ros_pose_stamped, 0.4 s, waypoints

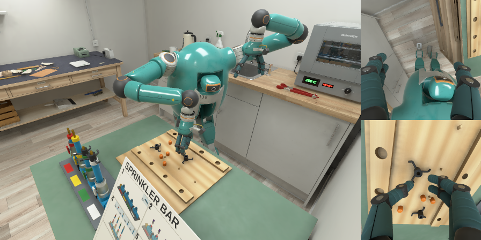R 455 -292 68, 9 -11 -99, 66 -74 15, 27, tips 0 -23 145, 12 21 146, -12 22 146. L 321 95 331, 0 0 -100, 0 -100 0, 126, tips 0 75 145, 12 -74 147, -12 -74 147. Base. Camera 1057 -548 635, -79 31 -53, 36 93 2
right_pose: {position: {x: 0.4546, y: -0.2915, z: 0.0681}, orientation: {x: 0.933, y: 0.353, z: 0.023, w: 0.069}}
right_gripper: {position: 0.0271}
right_thumb: {thumb_x: 0.0000, thumb_y: -0.0226, thumb_z: 0.1451}
right_index: {index_x: 0.0115, index_y: 0.0213, index_z: 0.1463}
right_middle: {middle_x: -0.0115, middle_y: 0.0219, middle_z: 0.1462}
left_pose: {position: {x: 0.3214, y: 0.0954, z: 0.3313}, orientation: {x: 1.000, y: 0.000, z: 0.001, w: 0.000}}
left_gripper: {position: 0.1261}
left_thumb: {thumb_x: 0.0000, thumb_y: 0.0751, thumb_z: 0.1454}
left_index: {index_x: 0.0115, index_y: -0.0740, index_z: 0.1466}
left_middle: {middle_x: -0.0115, middle_y: -0.0740, middle_z: 0.1466}
base: {forward: 0.0000, left: 0.0000, turn_left: 0.000}

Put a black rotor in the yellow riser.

right_pose: {position: {x: 0.4574, y: -0.2900, z: 0.0675}, orientation: {x: 0.933, y: 0.353, z: 0.022, w: 0.069}}
right_gripper: {position: 0.0264}
right_thumb: {thumb_x: 0.0000, thumb_y: -0.0221, thumb_z: 0.1451}
right_index: {index_x: 0.0115, index_y: 0.0214, index_z: 0.1462}
right_middle: {middle_x: -0.0115, middle_y: 0.0214, middle_z: 0.1462}
left_pose: {position: {x: 0.3246, y: 0.0968, z: 0.3297}, orientation: {x: 1.000, y: 0.000, z: -0.001, w: 0.001}}
base: {forward: 0.0011, left: 0.0006, turn_left: -0.001}
